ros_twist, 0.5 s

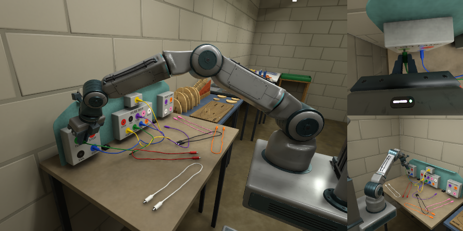R 747 331 134, 48 -3 -88, -6 -100 0, 12. Base. Camera 173 723 492, 42 -83 -37, -88 -46 4

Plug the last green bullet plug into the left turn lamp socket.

twist: {linear: {x: 0.019, y: -0.002, z: 0.000}, angular: {x: 0.01, y: -0.02, z: 0.00}}
gripper: {position: 0.000}
cmd_vel: {linear: {x: 0.000, y: 0.000}, angular: {z: 0.002}}
